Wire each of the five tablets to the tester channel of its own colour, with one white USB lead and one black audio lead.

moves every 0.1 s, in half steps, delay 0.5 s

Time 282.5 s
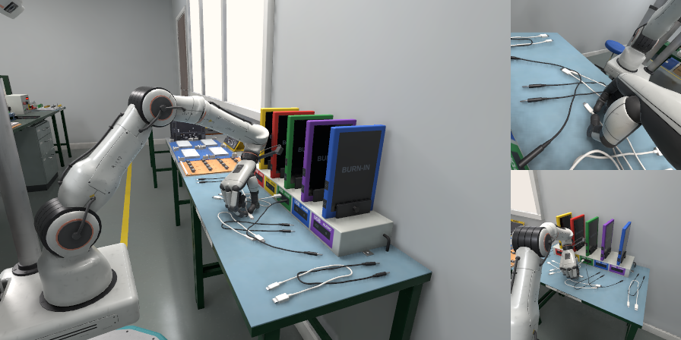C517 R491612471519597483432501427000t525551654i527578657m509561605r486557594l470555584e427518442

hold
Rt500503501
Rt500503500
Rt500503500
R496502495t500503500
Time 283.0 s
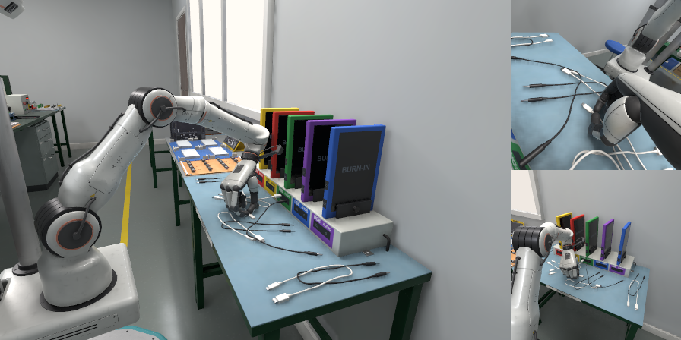C517 R491612471519597483432501427000t524555654i526577656m509562605r486557594l470555584e427518442

hold
Rt499504500
hold
R500492497500498500500t499500500
R500484497500496500500t500502498i501496498m500500499r500500499l500500499
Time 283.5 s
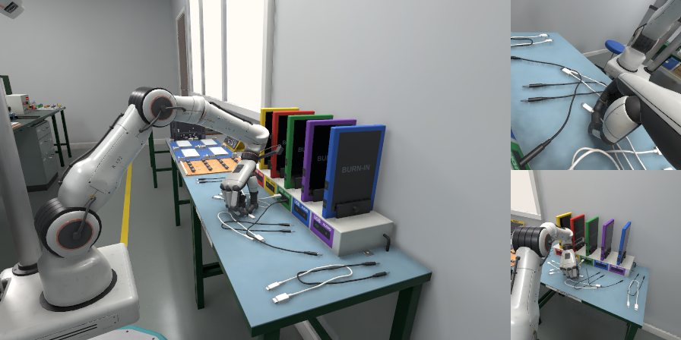C517 R491612471519597483432501427000t525557654i526578656m509562605r486557594l470555584e427518442

R500474497498488499500t501503498i501495498m500500496r500500496l500501497
R500468497497476498500t501504498i501495498m500499495l501501496
R502464501497468498500t501505498i501495498m500500495r500500496l501501496
R506462502497466498500m500500495r500500496l501501497
R509462504495464497500t501506497i501494497m500500496r500500496l501501497
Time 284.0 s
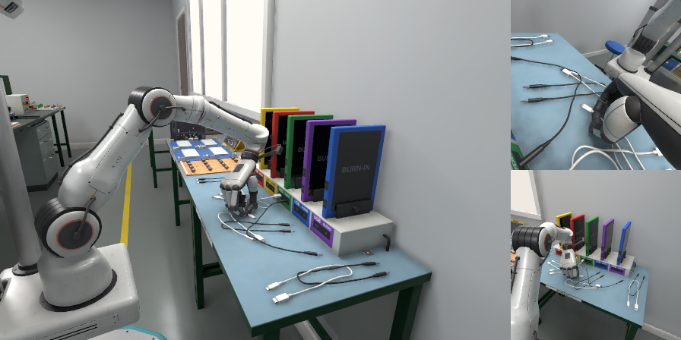C517 R491611471519597483433500426000t524558655i526578657m509562605r486557594l470555584e427517442

R512464504495464497500t501507496m500500496r500501496l500501497
R514466505495464497500t501508496i501493496m500500496r500501496l500501497
R518468505498462496500l500501497
R519468508498462496500t501509496i501492496m500501497r499502498
R521470508496464495500t502509495i502491495r499502498
